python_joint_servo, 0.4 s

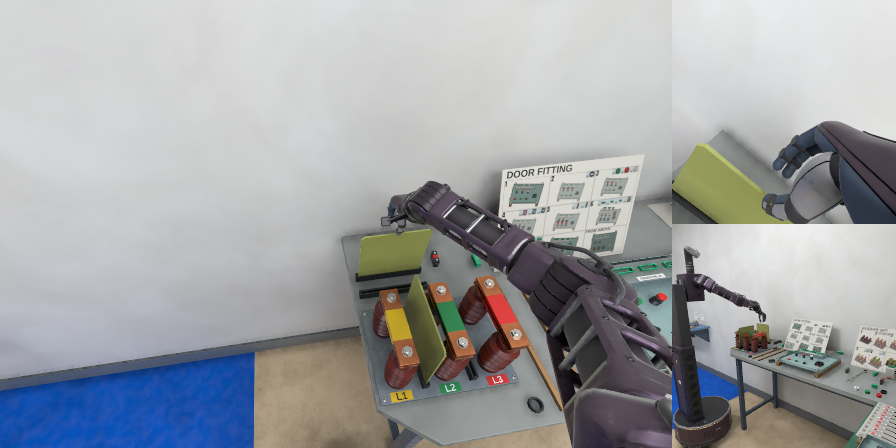R joints 50 39 -63 71 39 -48 37, 617 -235 226, 2 0 -100, 100 0 2, 24, tips 12 21 105, 20 57 105, 5 58 105, -8 33 55, -18 33 50. Torso joints 923. Base. Head -9 49. Camera 129 -15 821, 65 -10 -75, -15 -99 0
arm.servo_j([0.879, 0.679, -1.094, 1.231, 0.681, -0.830, 0.650])
arm.gripper.move(0.024)
arm.move_thumb(0.012, 0.021, 0.105)
arm.move_index(0.020, 0.057, 0.105)
arm.move_middle(0.005, 0.058, 0.105)
arm.move_ring(-0.008, 0.033, 0.055)
arm.move_little(-0.018, 0.033, 0.050)
torso.move(0.923)
base.move(0.000, 0.000, 0.000)
head.move(-0.151, 0.852)

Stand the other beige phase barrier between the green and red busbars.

arm.servo_j([0.846, 0.670, -1.097, 1.189, 0.676, -0.771, 0.632])
arm.move_middle(0.006, 0.058, 0.105)
arm.move_ring(-0.008, 0.033, 0.056)
arm.move_little(-0.018, 0.034, 0.049)
